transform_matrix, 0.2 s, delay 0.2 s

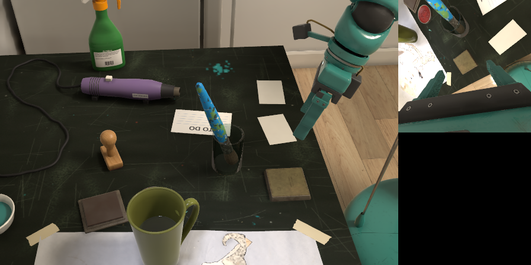R 538 -250 886, 34 -20 -92, -89 -38 -25, 94. Camera 1157 37 1457, -55 -48 -68, -66 75 0
matrix: 0.298 -0.892 0.341 0.538 -0.904 -0.378 -0.198 -0.250 0.306 -0.250 -0.919 0.886; gripper: 0.094

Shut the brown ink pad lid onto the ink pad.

matrix: 0.591 -0.726 0.352 0.547 -0.642 -0.687 -0.339 -0.211 0.488 -0.026 -0.872 0.854
